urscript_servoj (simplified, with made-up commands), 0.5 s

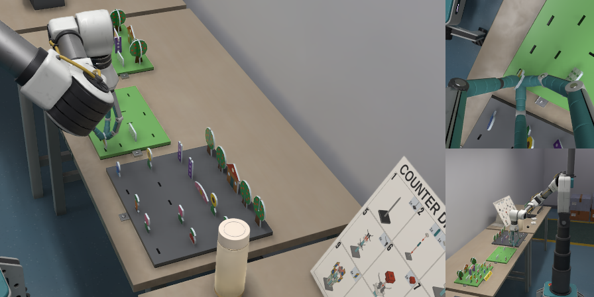R joints 45 33 -85 111 46 -85 84, 436 -65 45, 3 0 -100, 99 -10 3, 0, tips 0 -7 198, 4 4 198, -3 4 198. Torso joints 468. Base. Camera -99 -1442 1124, 43 67 -60, 86 -50 5
servoj([0.7805, 0.5790, -1.4752, 1.9336, 0.7972, -1.4829, 1.4613])
rq_move(255)
set_thumb([0.000, -0.007, 0.198])
set_index([0.004, 0.004, 0.198])
set_middle([-0.003, 0.004, 0.198])
set_torso([0.468])
set_base([0.000, 0.000, 0.0000])

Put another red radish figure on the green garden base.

servoj([0.7657, 0.5715, -1.4832, 1.9040, 0.7805, -1.4592, 1.4524])
rq_move(191)
set_thumb([0.000, 0.020, 0.186])
set_index([-0.028, -0.016, 0.179])
set_middle([0.028, -0.016, 0.179])
